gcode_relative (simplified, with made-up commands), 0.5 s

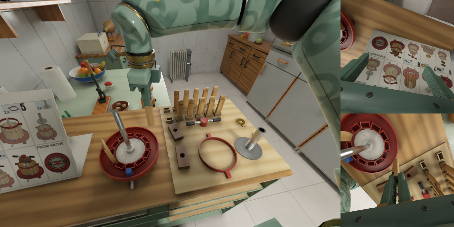R 500 -38 1071, 2 0 -100, 93 -36 2, 6. L 382 356 1142, 17 0 -99, 0 100 0, 110. Base. Head -16 43. Camera 170 -22 1319, 70 -20 -69, -27 -96 0

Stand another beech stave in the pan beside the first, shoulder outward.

T1 G91 G1 X-94.1 Y92.0 Z-8.2 A-0.4 B-0.4 C-10.7 S0.0
